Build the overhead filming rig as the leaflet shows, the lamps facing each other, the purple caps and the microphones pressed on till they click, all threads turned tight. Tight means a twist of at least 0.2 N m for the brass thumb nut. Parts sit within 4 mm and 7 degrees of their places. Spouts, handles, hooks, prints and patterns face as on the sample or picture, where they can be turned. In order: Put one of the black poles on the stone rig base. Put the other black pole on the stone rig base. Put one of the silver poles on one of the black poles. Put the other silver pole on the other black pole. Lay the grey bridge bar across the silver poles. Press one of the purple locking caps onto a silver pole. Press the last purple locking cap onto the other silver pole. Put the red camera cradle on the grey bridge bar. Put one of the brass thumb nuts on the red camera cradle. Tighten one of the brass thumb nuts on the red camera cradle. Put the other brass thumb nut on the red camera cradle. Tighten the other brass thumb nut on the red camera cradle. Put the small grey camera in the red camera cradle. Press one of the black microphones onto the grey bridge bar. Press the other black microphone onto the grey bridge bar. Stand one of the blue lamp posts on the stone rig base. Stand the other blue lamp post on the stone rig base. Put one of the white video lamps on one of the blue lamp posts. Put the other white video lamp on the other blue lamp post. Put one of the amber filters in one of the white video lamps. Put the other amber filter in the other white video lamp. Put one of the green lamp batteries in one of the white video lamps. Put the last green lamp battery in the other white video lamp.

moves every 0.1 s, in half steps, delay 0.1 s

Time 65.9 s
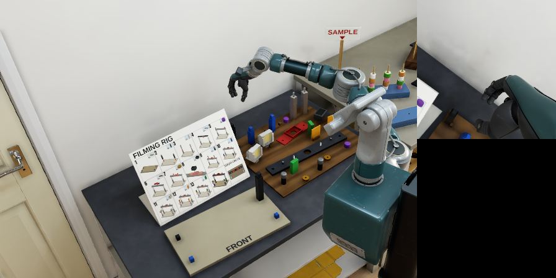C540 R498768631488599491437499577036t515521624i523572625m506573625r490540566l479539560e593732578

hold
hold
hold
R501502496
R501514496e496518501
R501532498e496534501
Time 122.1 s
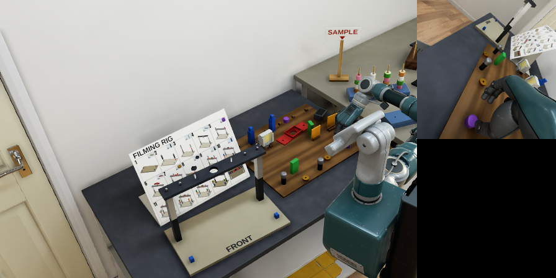C540 R607818611496600498414496449040t515519624i524574626m506574625r490540566l479539560e663763555

hold
R501504498
hold
hold
hold
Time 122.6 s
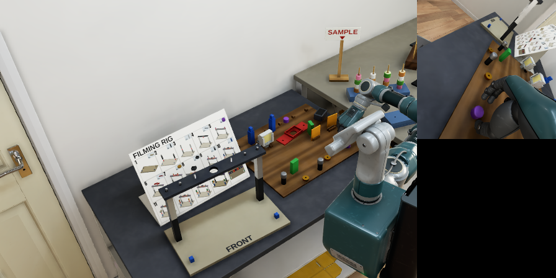C540 R608822613497600499415497448040t515519624i524574626m506574625r490540566l479539560e662763557

R500512498500500502500t500501500i500499500m500499500
R500526498t500503500i500496500m500497500
R500530498t500509500i500491500m500492500
R500522498t500512500i500487500m500488500
R501512496502500500500t500511500i500487500m500488500
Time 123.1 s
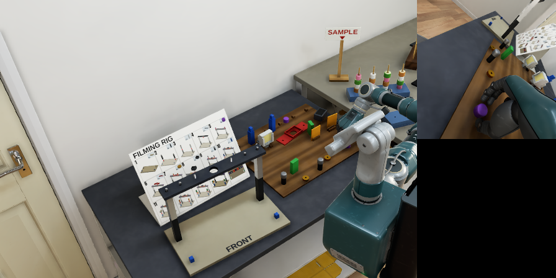C540 R608826613496600499415496448028t515525624i524568626m506569625r490540566l479539560e661763557

Rt500509500i500493500m500495500
Rt501505498i499497498m500499499
Rt502517494i498493496m500494496r500500497l500501498
Rt503526490i497487495m499489495l501500497
R500500498t504528489i498485495m499487494r500500497l501501497
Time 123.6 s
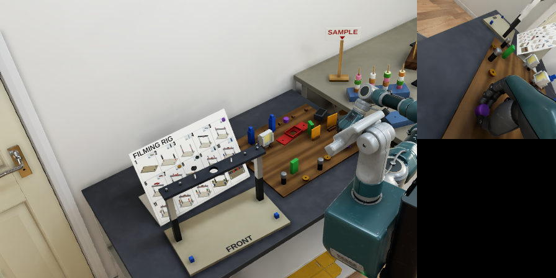C540 R608828613496600499415496448018t515530624i524563625m506564625r490540565l478539558e661763557

Rr500500497l501501497
Ri497484495r500500497
Rr500500497l500500498
R499488496r500500497l500500498
R500470498
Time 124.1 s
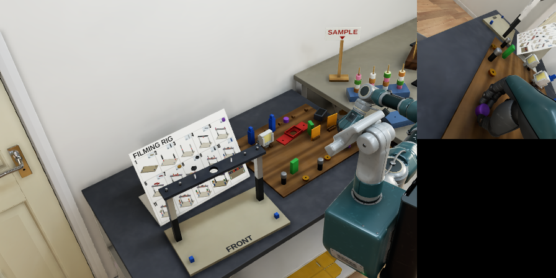C540 R608827613496600499415496448017t515531624i524562626m506563625r490540560l479540554e661763557

R493458496500502500500t503526490r500501497l500501498
R483460490500506500500
R464460480500510500500
R442452471500512500500r499501499l500501499
R423442463500512500500
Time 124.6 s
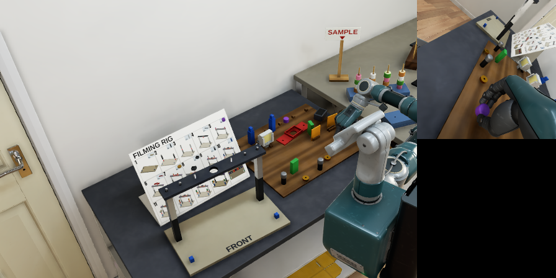C540 R604818611496600500412496452017t515531624i524562626m506563625r491541557l479541552e663763556

R412436457500512500500
R409436456500512500500t502526490i498484494r500501499l500500499
R407436456500510500500
R407438456500510500500
R407440454500512500500
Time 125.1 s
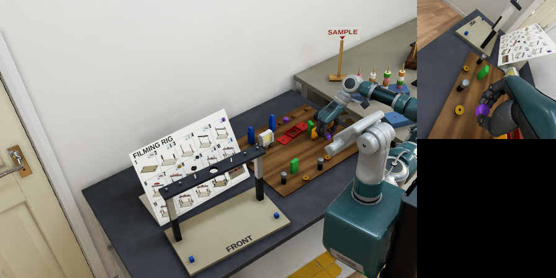C540 R581803601497600500408497461017t515531624i525562626m506563625r490542556l478542551e662762557

R407442454500512500500
R406444452500514500500
R404446453500514500500
R404448451500516500500e454474530
R404450451500516500500e450468530
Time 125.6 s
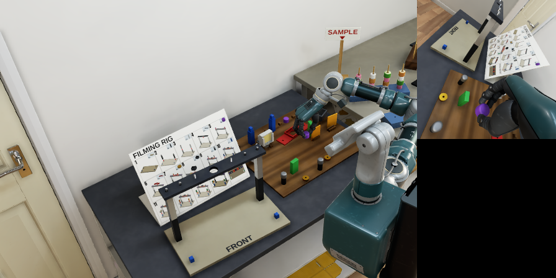C540 R558789590497600500404497472017t515531624i525562626m506563625r490542556l478542551e653759564

R404452449500518500500e447462529
R404454449498518500500e438468531
R404454449498520500500e433462528
R404458449500520500500
R403458447502520500500
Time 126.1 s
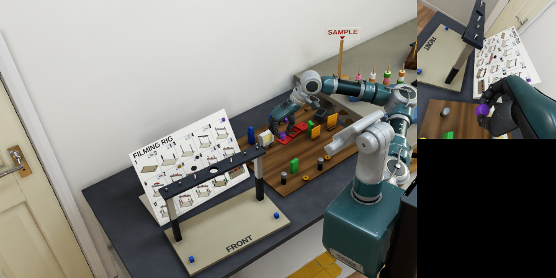C540 R533777577498600499401498487017t515531624i525562626m506563625r490542556l478542551e638750572

R401458446500520500500
R401460447500522502500t504526490i496484494r500501500
R401460446500520502500e409450505
R403462445500520500500e405448498
R404464441500518500500e401446489
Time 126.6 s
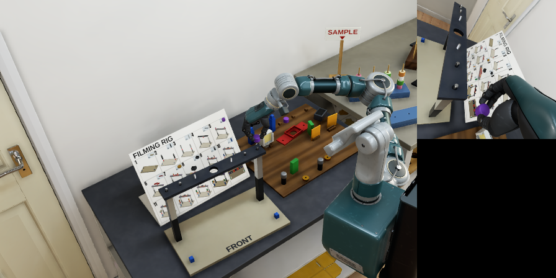C540 R508767564498600500400498504017t515531624i524562626m506563625r490543556l478542551e615738575

R404466441500518500500e401450482
R403468439500516500500e399452475
R405470438500516500500e398458469
R406472434500514500500e400462462
R406474432500512502500e401466456
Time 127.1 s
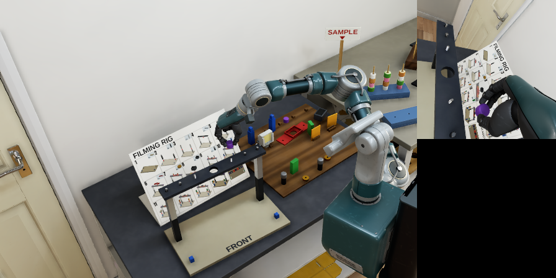C540 R484759549499600499402499519017t515531624i524562626m506563625r490543556l478542551e589725570

R407476430500510502500e401470447
R409480427500508500500e402480443
R410482425500506500500e405484436
R412486422498504500500e406490432
R411488420
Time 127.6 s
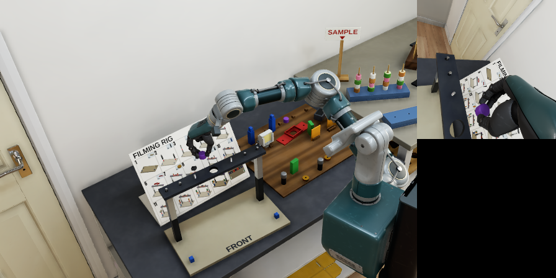C540 R460754532499600499403499526017t515531624i524562626m506563625r490543556l478542551e564717556

R413488418500502502500
R415490419
R415492419500504500500e410528408
R426498429
R441502444
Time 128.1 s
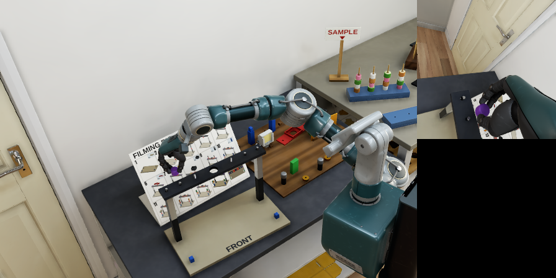C540 R439752512500600498404500528017t515531624i524562626m506563625r490543556l478542551e542719535

R465506465500502502500
R486518485
R499520496
R502512501
hold
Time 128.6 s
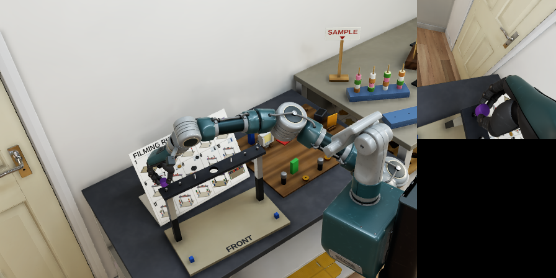C540 R432755506499600498404500529017t515531624i524562626m506563625r490543556l478542551e534724525

hold
Ri497483493m500488496
hold
hold
R504500499
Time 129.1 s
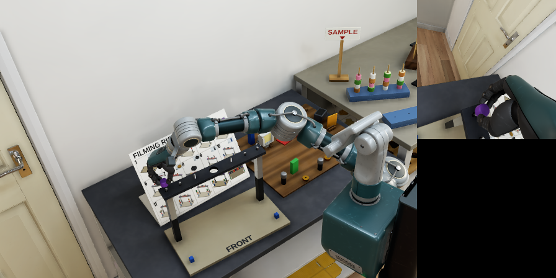C540 R432755506499600498404500529017t515531624i525561626m506563625r490543556l478542551e534724525

R504500501
hold
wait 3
R503502497502498500500
R503506497502494500500
R504510499
